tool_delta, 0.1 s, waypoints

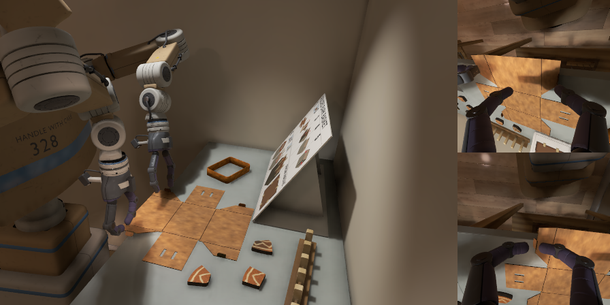R -217 472 581, 8 100 -6, 20 4 98, 14, tips 0 -15 130, 0 15 131. L -157 450 745, 14 91 -39, 26 35 90, 70, tips 0 43 144, 0 -43 145. Base. Camera 495, 2 41 91, 100 -6 0

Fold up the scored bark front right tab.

R500500501501498503499t500501500i500500500 L499493501507502501501t500500500i500500500 B500500501
